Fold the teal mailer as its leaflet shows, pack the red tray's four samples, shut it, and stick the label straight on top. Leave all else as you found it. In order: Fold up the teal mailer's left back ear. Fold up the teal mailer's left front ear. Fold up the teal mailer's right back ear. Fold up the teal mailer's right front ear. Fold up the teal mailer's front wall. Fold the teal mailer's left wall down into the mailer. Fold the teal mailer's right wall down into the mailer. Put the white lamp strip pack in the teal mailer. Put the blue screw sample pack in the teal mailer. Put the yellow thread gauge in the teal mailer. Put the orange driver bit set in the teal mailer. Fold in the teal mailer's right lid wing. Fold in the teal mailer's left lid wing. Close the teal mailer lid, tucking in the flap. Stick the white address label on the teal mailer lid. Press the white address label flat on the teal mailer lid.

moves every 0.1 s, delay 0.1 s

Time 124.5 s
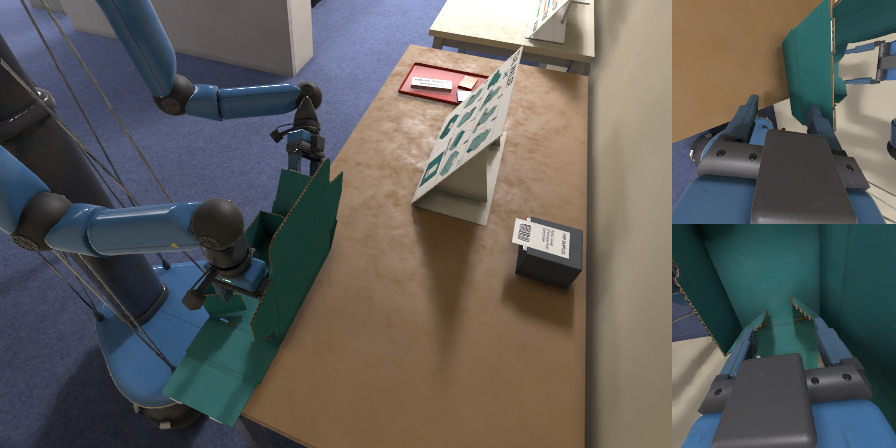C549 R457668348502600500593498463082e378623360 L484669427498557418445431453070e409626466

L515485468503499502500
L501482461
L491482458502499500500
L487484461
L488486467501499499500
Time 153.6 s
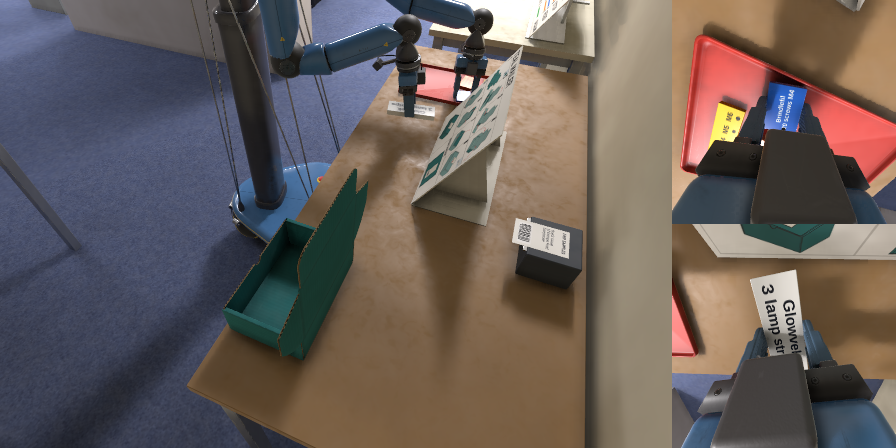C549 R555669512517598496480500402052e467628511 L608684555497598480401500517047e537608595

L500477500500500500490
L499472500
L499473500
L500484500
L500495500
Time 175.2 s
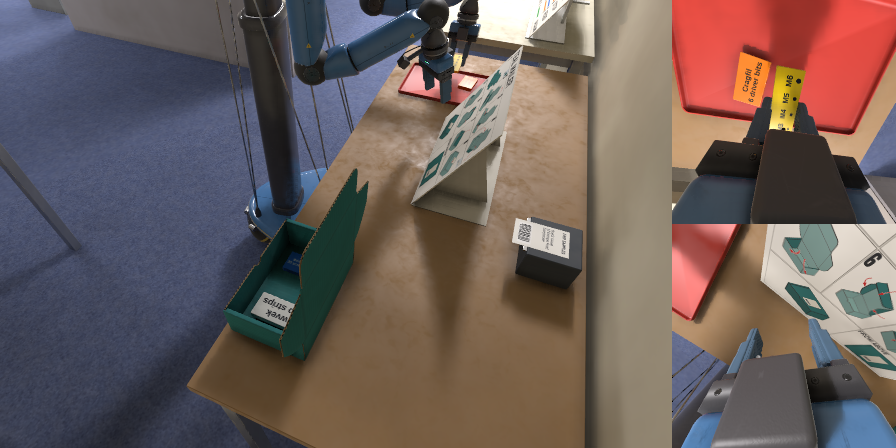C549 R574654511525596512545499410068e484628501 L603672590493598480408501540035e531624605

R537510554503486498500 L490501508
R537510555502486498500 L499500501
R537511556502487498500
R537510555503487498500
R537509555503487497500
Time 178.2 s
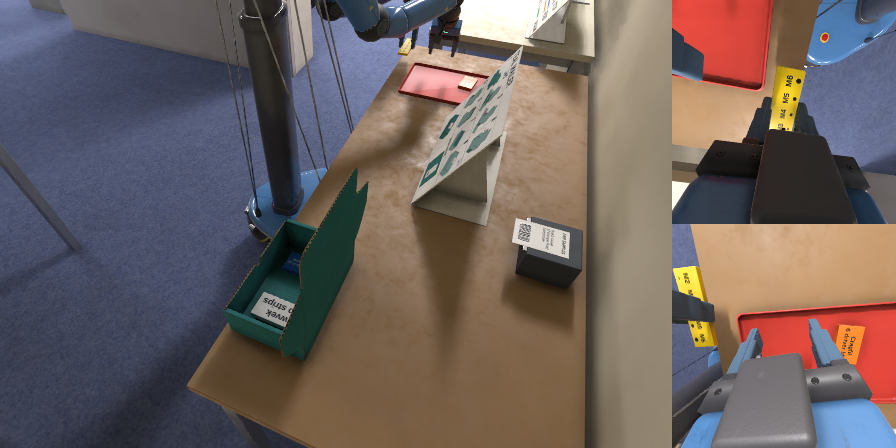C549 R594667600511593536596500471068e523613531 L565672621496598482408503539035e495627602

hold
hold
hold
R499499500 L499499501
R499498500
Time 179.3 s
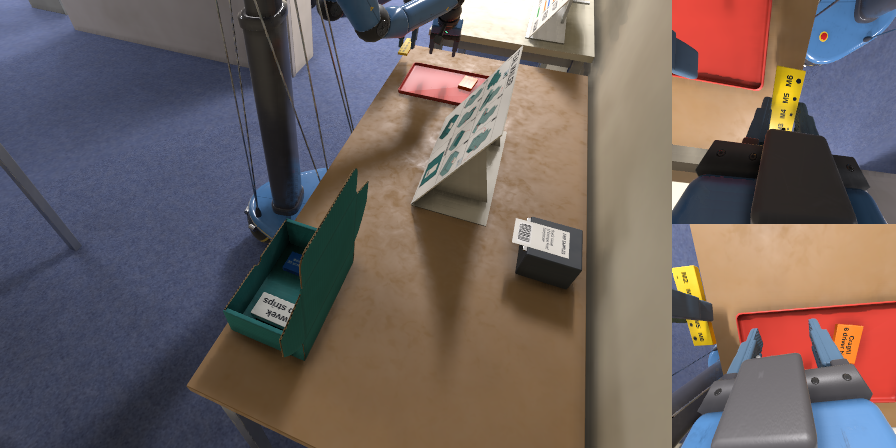C549 R596667598512593535595500468068e524613530 L565672622495598482408503539035e495627602

R535500464500511500500
R534500464500511500500
R531500467500510500500 L499500500
R519499480500507500500
R506499493
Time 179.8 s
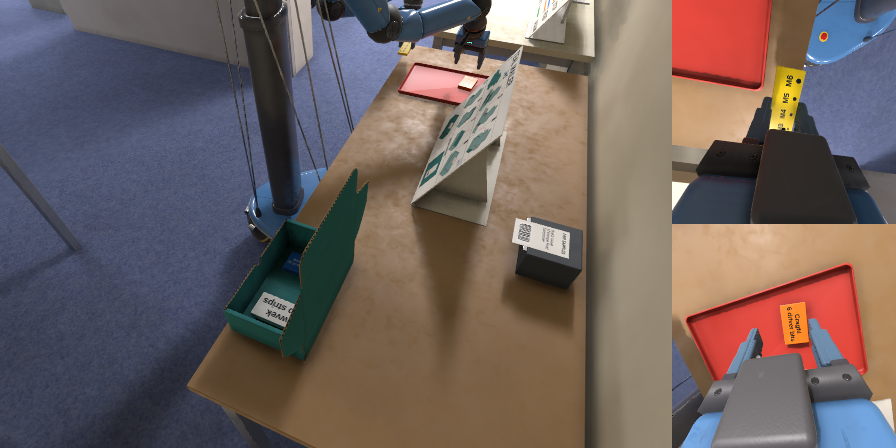C549 R615667578519593533586500449068e531610524 L565672621495598482408503539035e495627602

hold
hold
hold
R500514501500500500496
R501528502
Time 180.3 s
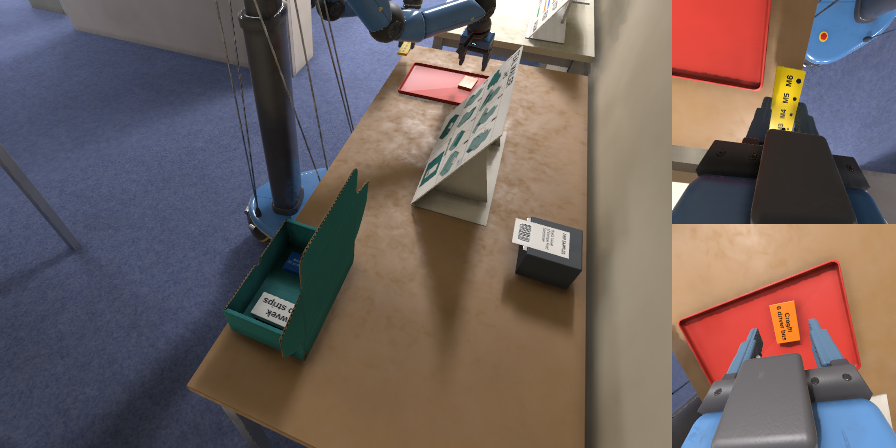C549 R616667576520593532585500447068e532610524 L565672621495598482408503539035e495627602

R501530502
R501525501
R500522500
R499518500
R500510500
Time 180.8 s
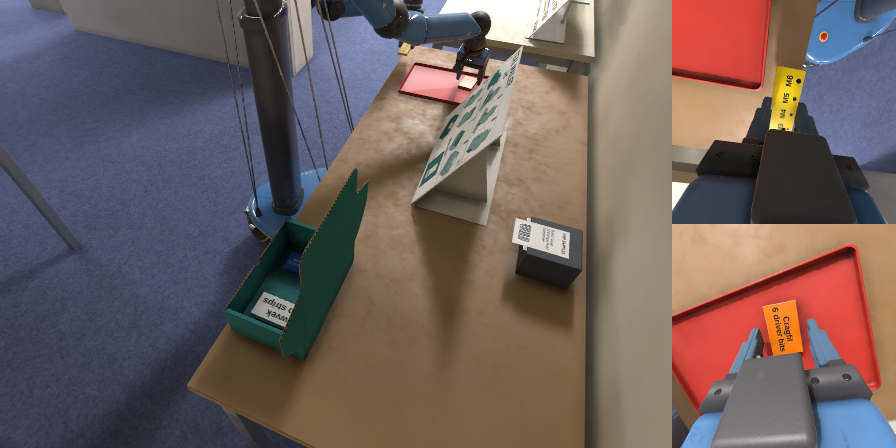C549 R617681577519593532585501447064e535607525 L565672621495598482408503539035e495627602

R500503500
hold
R499500500500500500460
R499500500500500500460
R500499500500500500460
hold
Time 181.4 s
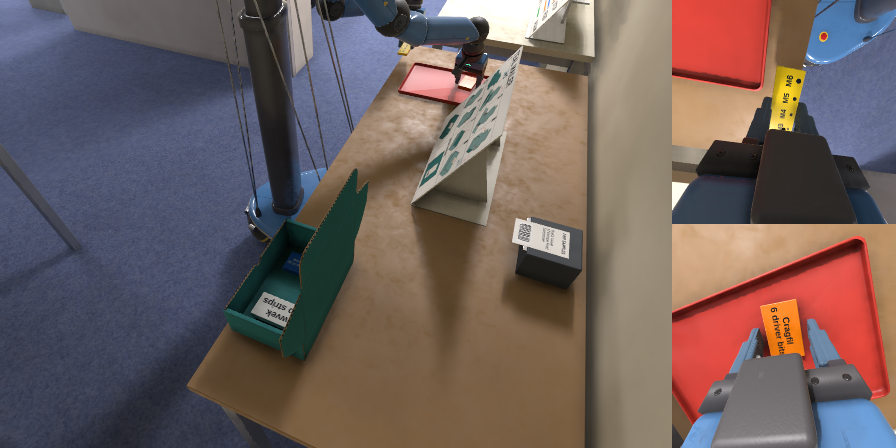C549 R616684577520593532585500447059e536607526 L565672621495598482408503539035e495627602

R500500500500500500460
R500500500500500500490
R499498500500500500490
R500488500500500500490
R500477500
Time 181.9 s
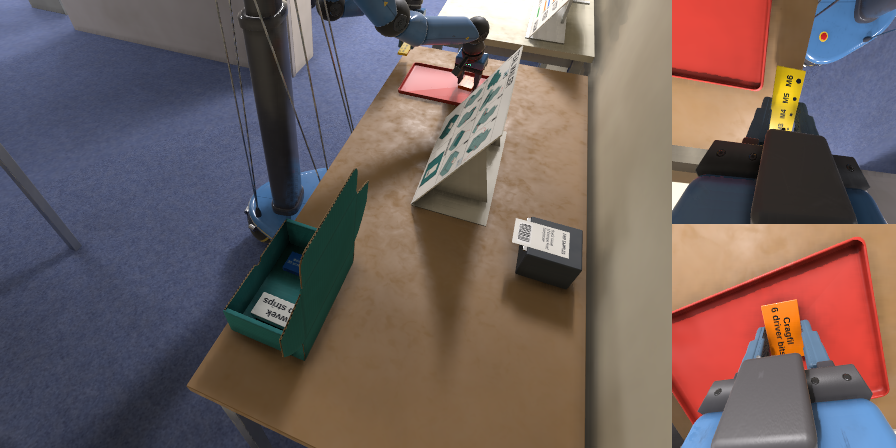C549 R616684577520593532585500447047e535607526 L565672621495598482408503539035e495627602

R500471500
R499473500
R500483500
hold
hold
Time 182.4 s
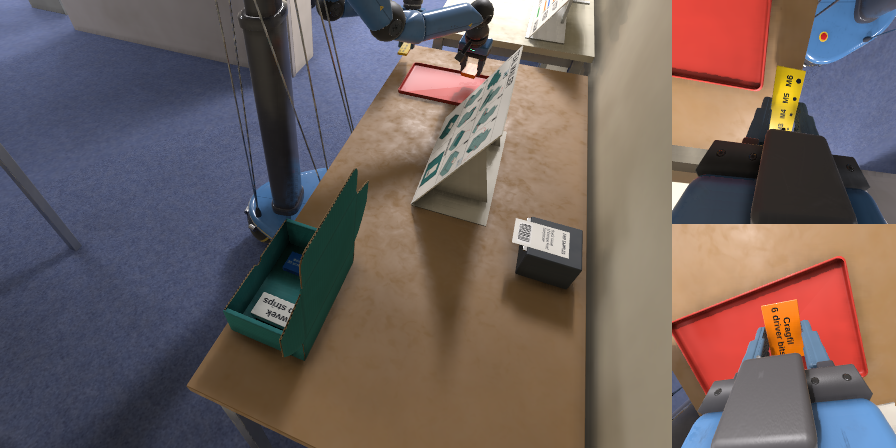C549 R616672577520593532585500447047e533609524 L565672621495598482408503539035e495627602

hold
R488483491
R476465482
R469458477
R468456476
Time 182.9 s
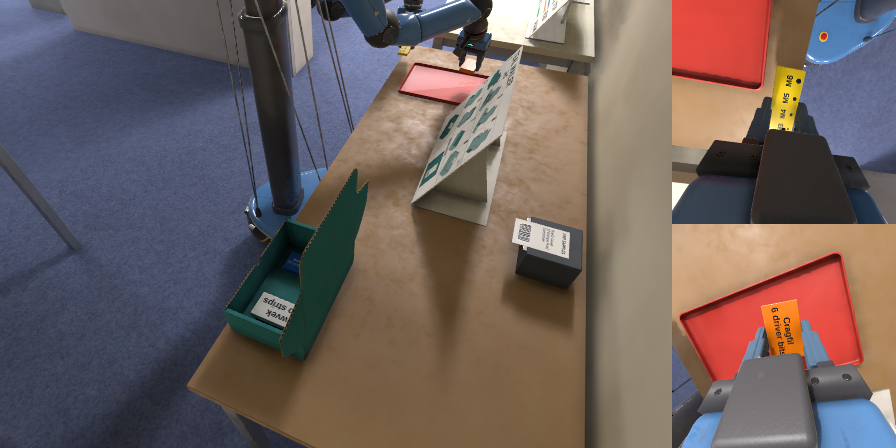C549 R612664573520593532585500447047e527614521 L565672621495598482408503540035e495627602

R468456476
R468457477
R477470484
R491487493
hold
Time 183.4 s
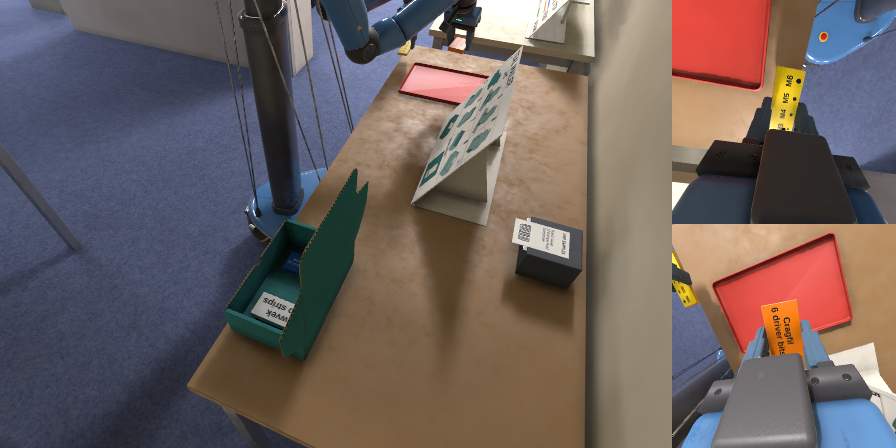C549 R596642562520592532585500447047e516620515 L565672621495598482408503539035e495627602

R500500500
hold
B500499500
B498496499
B496492498
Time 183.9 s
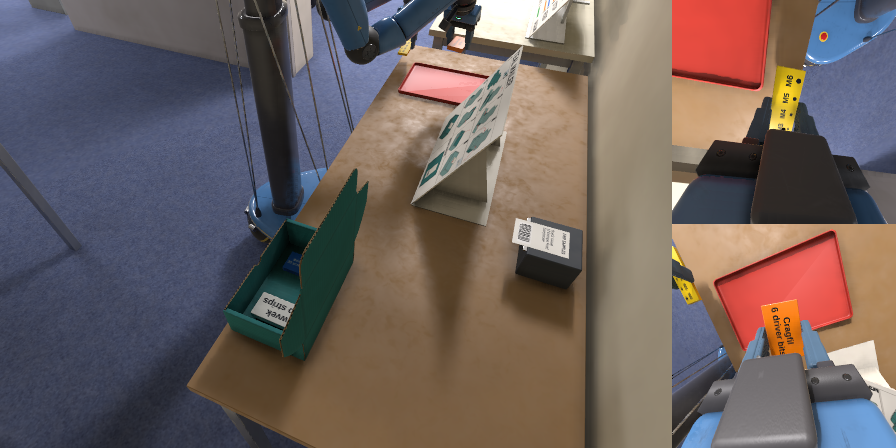C549 R595641561520593532585500447047e516620515 L565672621495598482408503539035e495627602

B495488498
B494484498
B492481496
B490477495
B489474495
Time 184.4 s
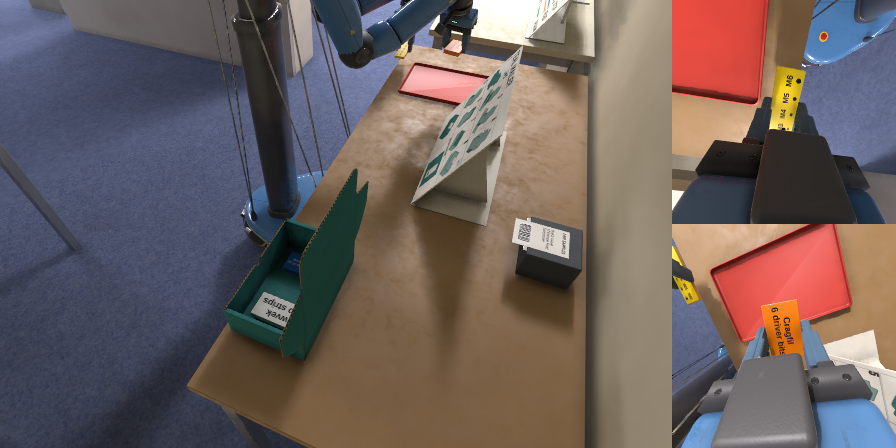C549 R591642554520593532584500446047e511620508 L561672614495598482409503540035e491627595

B488471495
B486468494
B485464493
B484461493
B483459492
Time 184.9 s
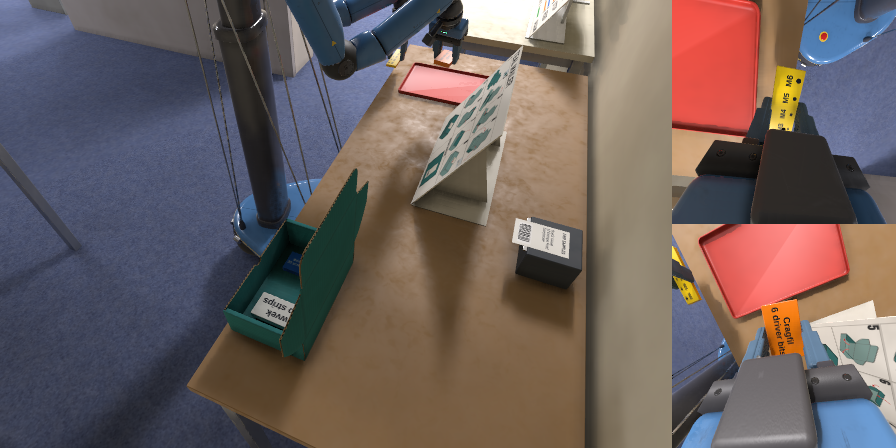C549 R579642534521593531583500444047e497620488 L551672595495598482410503543035e478627576

B481457492
B481455491
B480453491
B479451491
B478450491
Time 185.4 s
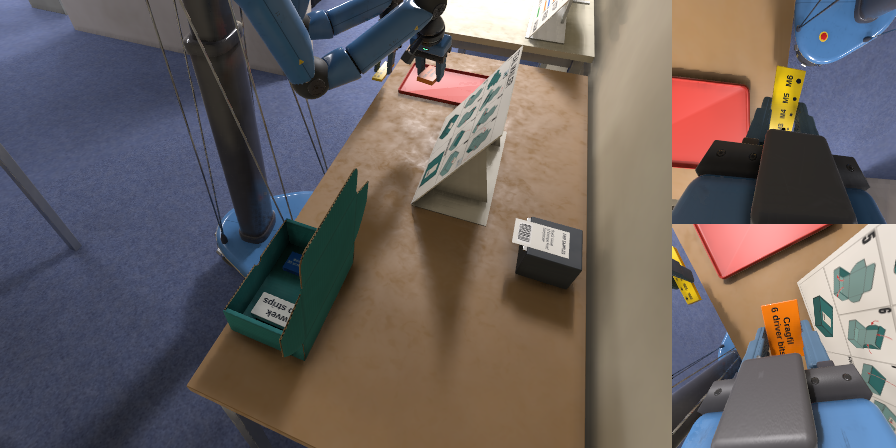C549 R562642508522593531581500442047e478620465 L536672570494598482411503546035e463627554

B478448490
B478447490
B477447490
B477447489
B477447489
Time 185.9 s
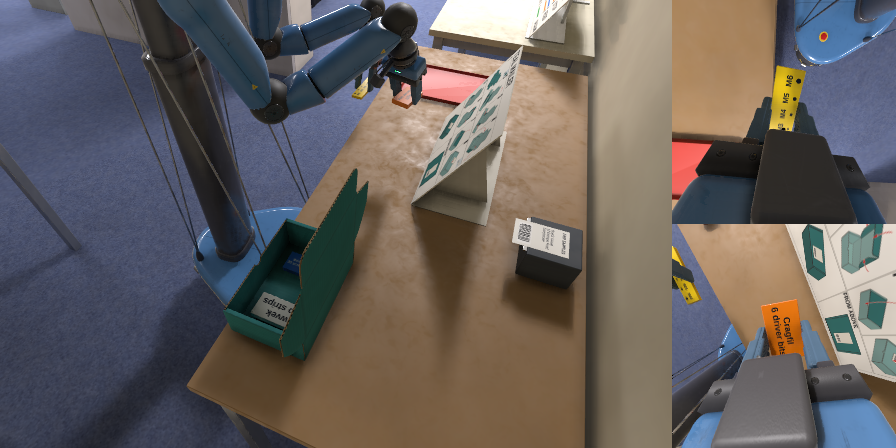C549 R542642479523593530579500438047e456620439 L518672542493598483413503549035e444627528

B477447490
B478447490
B478448490
B478449491
B479450491
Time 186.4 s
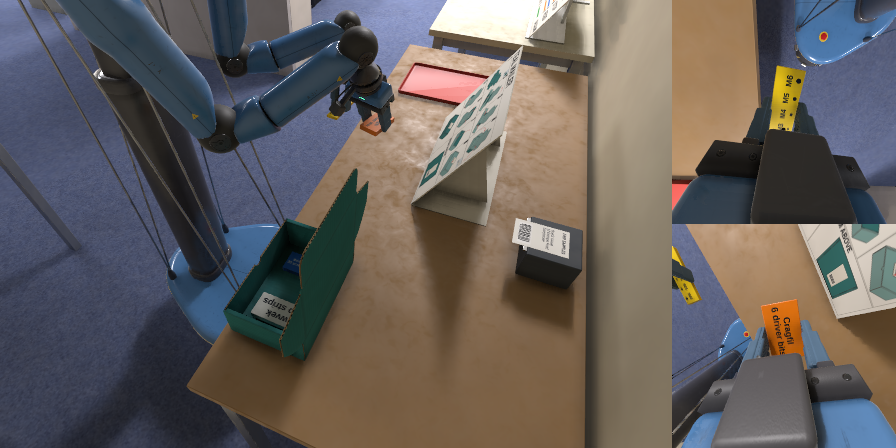C549 R520641451524593529576500435047e433620414 L499672515493598483415503552035e424627504

B480451491
B480454491
B481456491
B482458492
B483460492
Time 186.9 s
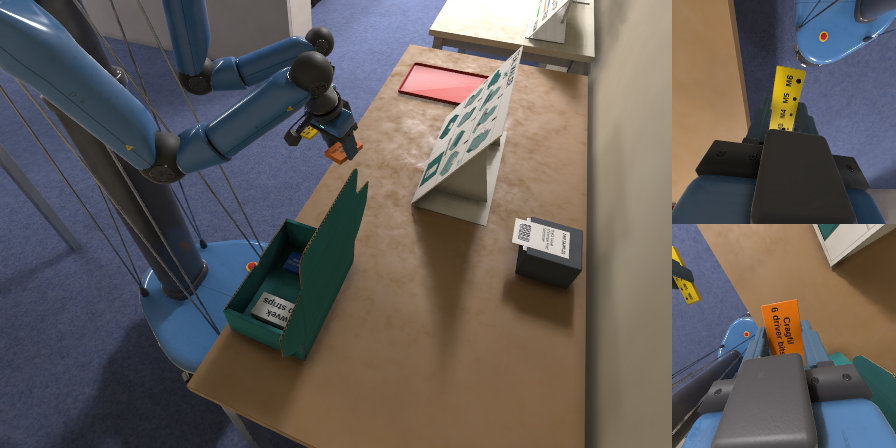C549 R501641428525593528574500433047e416620397 L483672493492598483417503555035e410627487

B484462493
B485465494
B486468494
B488472494
B490475495
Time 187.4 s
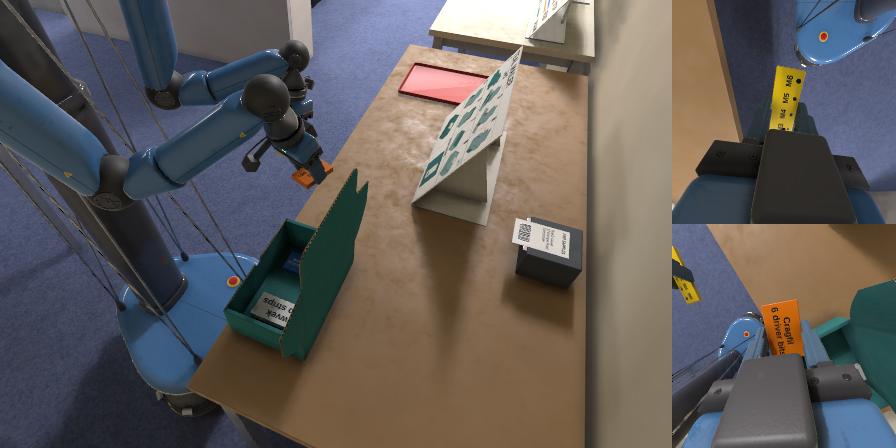C549 R484641408526593528572500431047e396620378 L467672473492598484418503557035e393627468

B491479496
B492482497
B494486497
B496489498
B497493499
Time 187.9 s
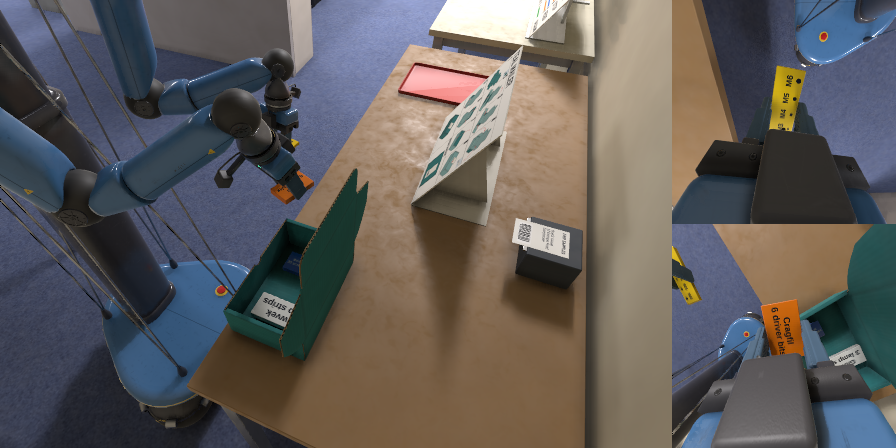C549 R476641400526593527571500430047e389620372 L460672465492598484419503559035e387627462

hold
hold
hold
hold
hold
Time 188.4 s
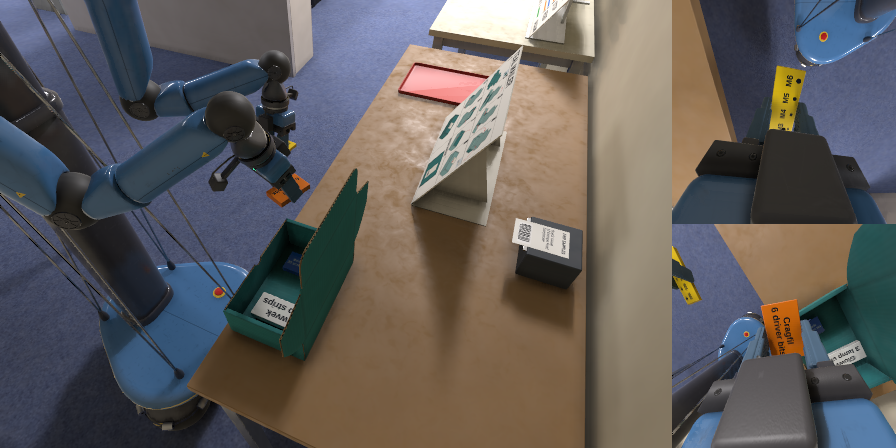C549 R475641398526593527571500430047e387620370 L458672464491598484419503559035e385627460

hold
R487502478500514499500 L500494487500484500500
R474506458500527499500 L502490476499469500500
R469507451500531499500 L502488472499464500500
R469506450500532499500 L501487471499464501500
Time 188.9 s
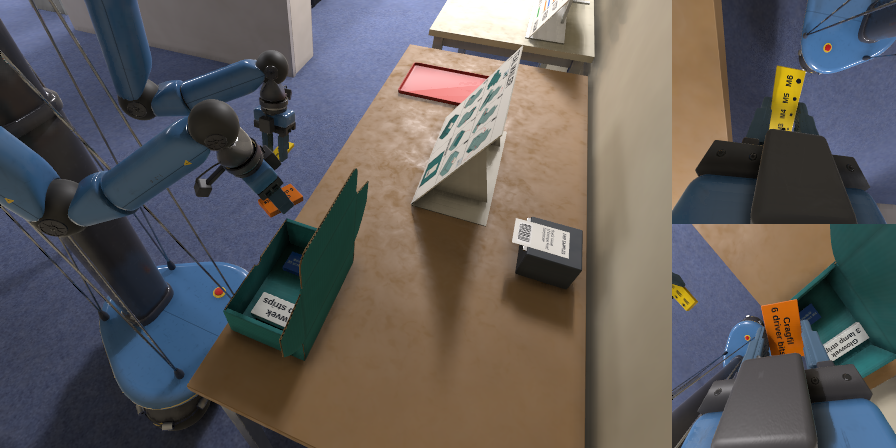C549 R469643389532592521556500417047e379624368 L459670458496598482408503538035e383627461

R469506450500532499500 L502488471499463501500
R470507450500532500500 L503489472499463500500
R471507450500533500500 L503490471498463500500
R471507450499533499500 L504490469498464500500
R470506450499532499500 L505490465499466501500
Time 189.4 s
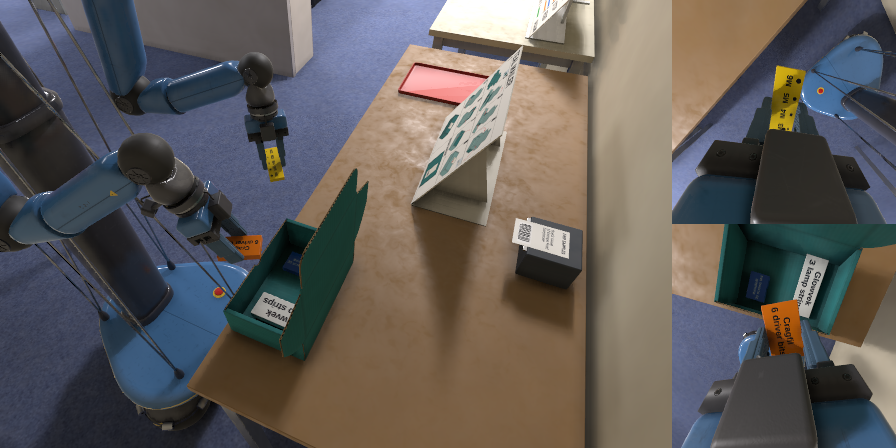C549 R452647362540592500498500400047e357628364 L460664442508598482405502469035e379626465

R471506454500530499500 L506491461499469501500
R482504471500519500500 L509492454499477500500
R494501490499507500500 L511493446499484500500
L513494441499487501500
R501500500 L514495439499488501500
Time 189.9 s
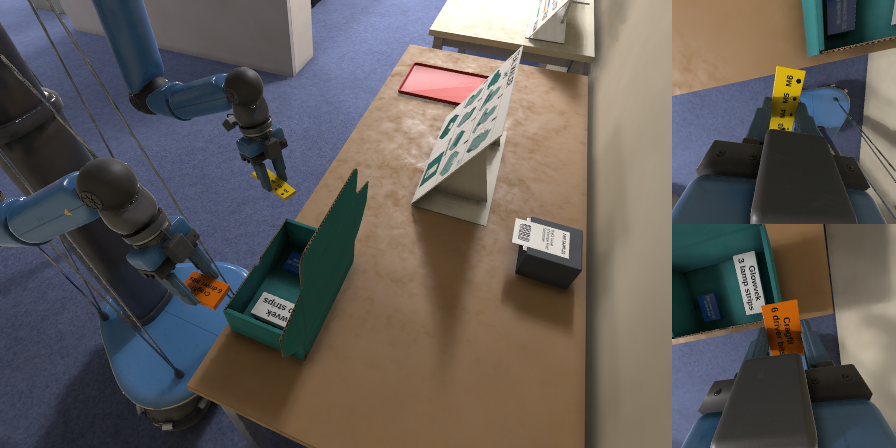C549 R441649344537591483458500409047e347628365 L464659418516598487431502427035e391628466

L514496437499489500500
L514496437499489500500
L514495438499488500500
L515496439499488500500
L518505446499490500500
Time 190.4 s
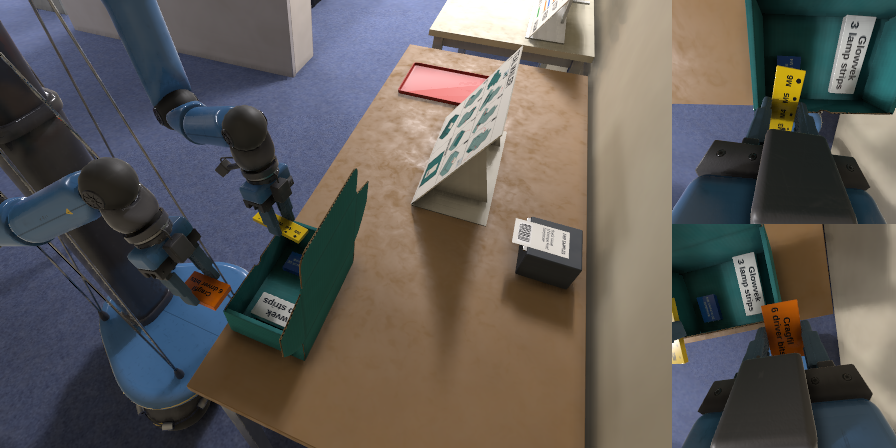C549 R441649344537591483458500409047e347628365 L472657381519598491451501413035e414624441

L520516456499493500500
L517530473499496500500
L513541490
L507545499
L503541502
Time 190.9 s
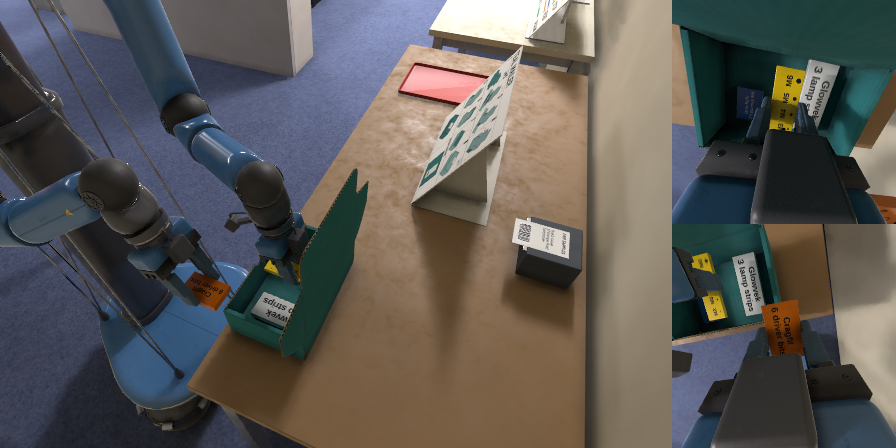C549 R441649344537591483458500409047e347628365 L480672364519598492460501408035e420619431

L501532503
L501523502500500500514
L501512501500500500509
R500500500
hold
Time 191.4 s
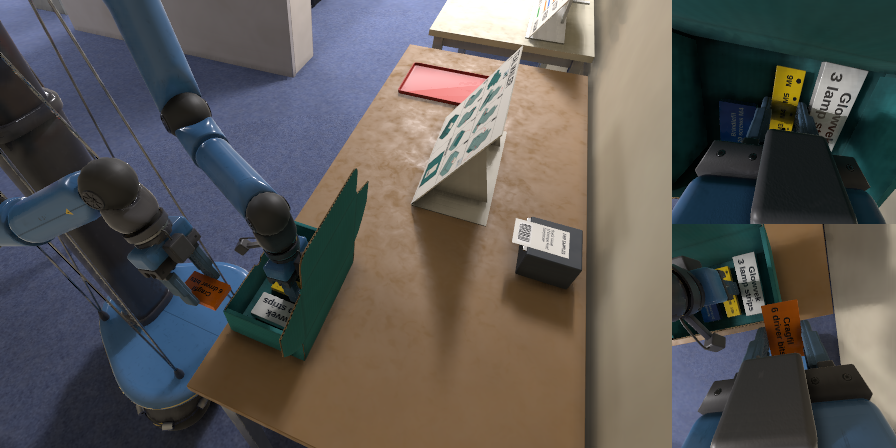C549 R441649344537591483458500409047e347628365 L481685364519598492460500408035e421619431

hold
hold
hold
hold
hold
L499484501
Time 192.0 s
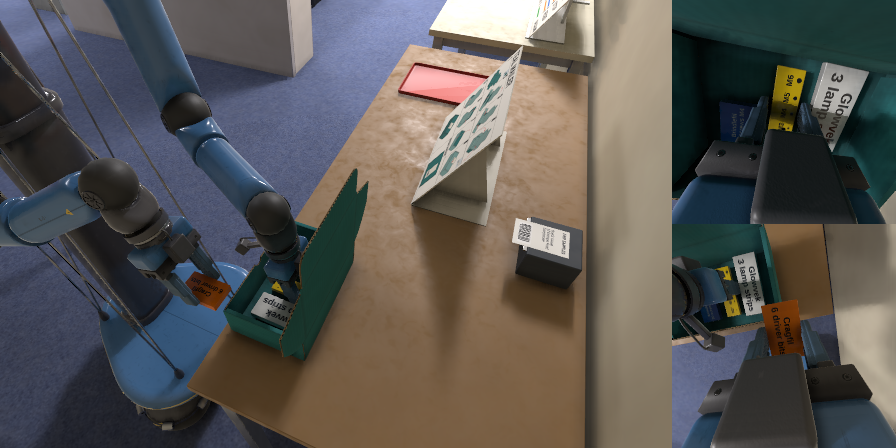C549 R441649344537591483458500409047e347628365 L481684364519598492460500408044e421619431

L498467501
L496455502
R504500502 L495452505
R525505508501500501500 L500461515
R547511515501499502500 L508473528
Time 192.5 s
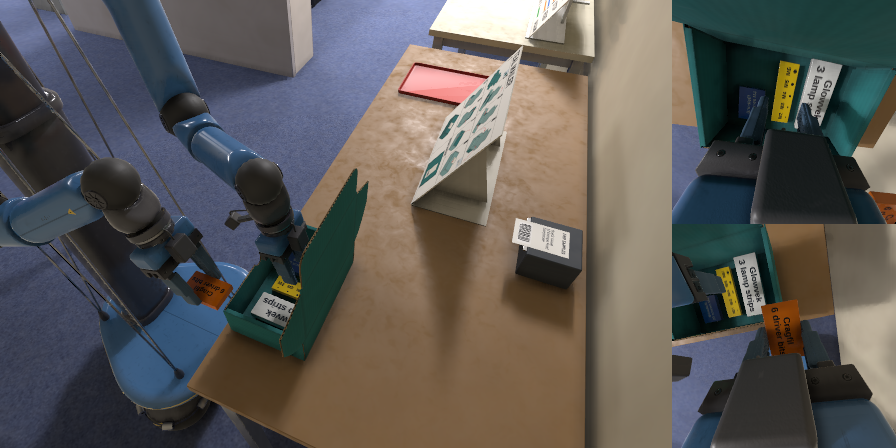C549 R443650345537591483458500409047e348628365 L479664366520598491460500409044e419620433

R556514518501498502500 L517487541
R553518516501498502500 L521497546
R543530508 L513501530
R531541500 L504500510
R515543496
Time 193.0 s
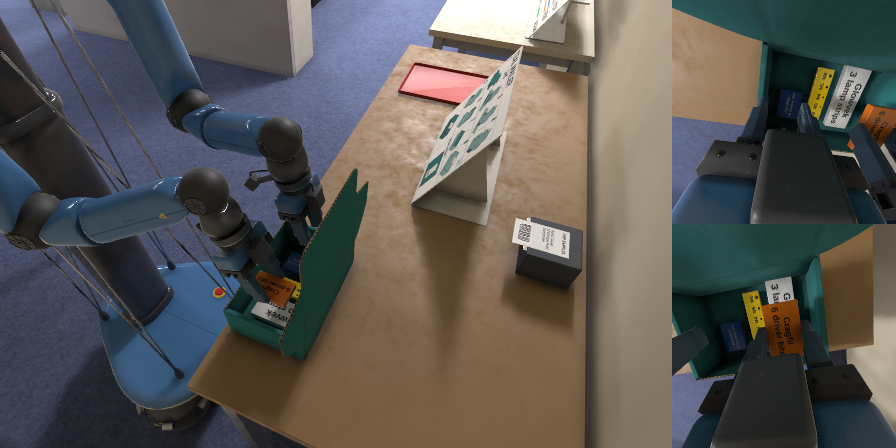C549 R470663351533593485460499408047e371626363 L487660384519598491460500409044e419623441

R504540497
R500531499 L499499499
R499522500500500500514
R499511500500500500509
hold
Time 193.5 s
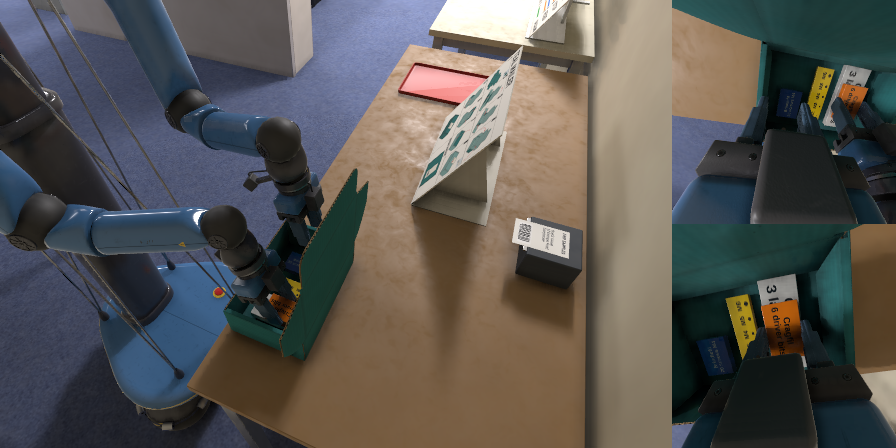C549 R473680350534593485460500408047e373625363 L486660383519598492460500408044e419622441

R499500500
hold
hold
hold
hold
R499481501 L514482518493513497511
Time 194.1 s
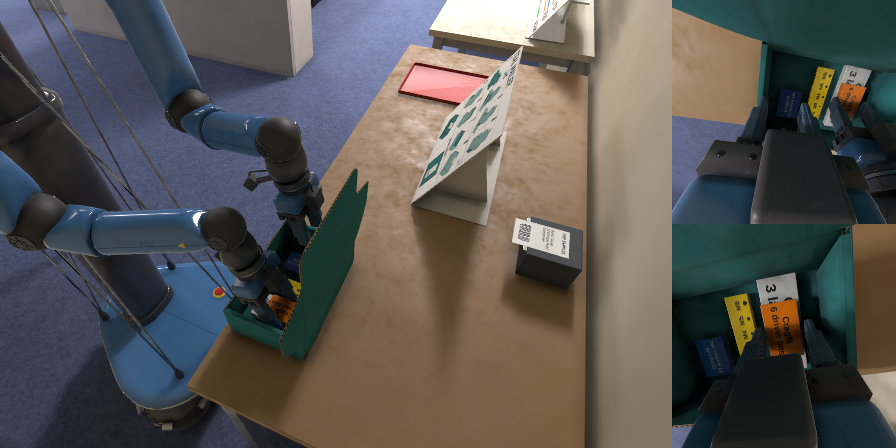C549 R472680350534593485460500408056e372625363 L486660383519598492460500408044e419622441

R497461501 L528463534487527494500
R494449498500498499500 L531458540485532492500
R491445492500494498500 L530460537485533491500
R490450474501484495500 L527466528485533491500
R491458456503475491500 L524472518485533492500
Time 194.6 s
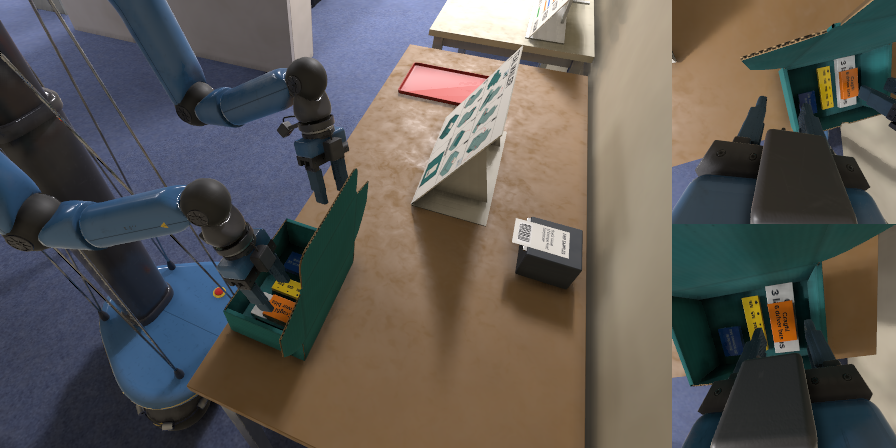C549 R470660349537592487464501407056e371626363 L499643399519591462423490437055e422623451

R493463450503471489500 L520479508485533492500
R495465451503470489500 L516484500484533491500
R498469458503470489500 L513489495484533492500
R501473465502469489500 L512492494485531492500
R506479474502467488500 L507495496491519495500
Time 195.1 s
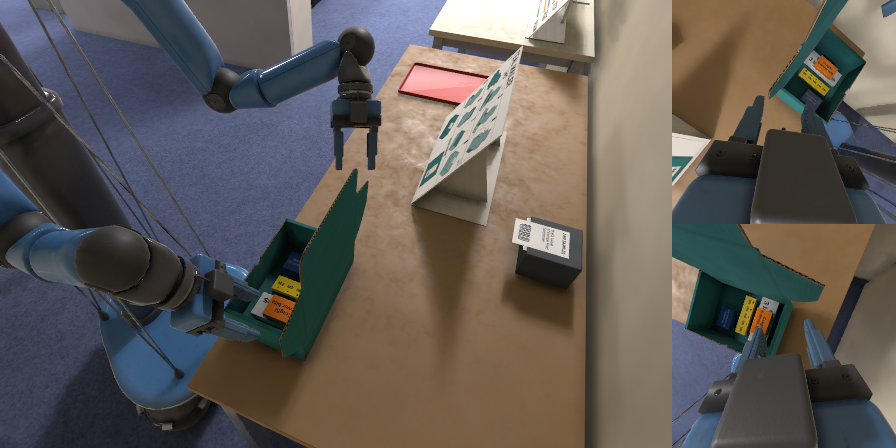C549 R467639325553583517518509402056e373624352 L510632403497572431400494498055e438618455

R509485481503466487500 L502498499497506498500
R511489486503466487500
R511491490503468488500
R507494494502480493500
hold
